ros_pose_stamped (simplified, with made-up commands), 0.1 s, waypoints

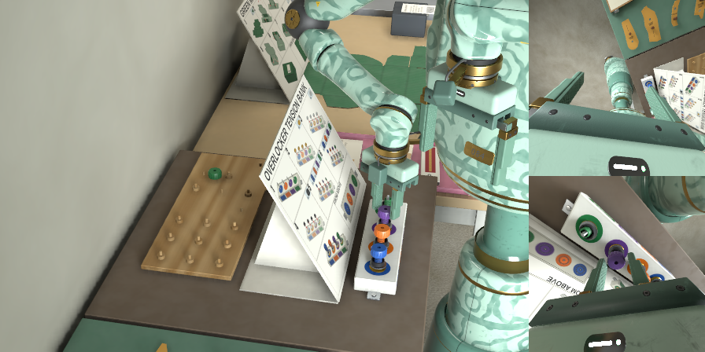R 109 -219 82, 0 0 -100, 0 100 0, 38. L 389 134 467, 0 0 -100, 0 -100 0, 110. Base. Camera 1264 729 1080, -56 -64 -53, -75 66 -1
right_pose: {position: {x: 0.1095, y: -0.2193, z: 0.0822}, orientation: {x: -0.001, y: 1.000, z: -0.001, w: 0.002}}
right_gripper: {position: 0.0379}
left_pose: {position: {x: 0.3888, y: 0.1338, z: 0.4674}, orientation: {x: -1.000, y: -0.001, z: 0.000, w: 0.001}}
left_gripper: {position: 0.1100}
base: {forward: 0.0000, left: 0.0000, turn_left: 0.000}

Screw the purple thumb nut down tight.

right_pose: {position: {x: 0.1092, y: -0.2192, z: 0.0822}, orientation: {x: -0.268, y: 0.963, z: 0.000, w: 0.002}}
left_pose: {position: {x: 0.3892, y: 0.1334, z: 0.4666}, orientation: {x: -1.000, y: 0.000, z: 0.000, w: 0.000}}
base: {forward: 0.0000, left: -0.0004, turn_left: 0.001}
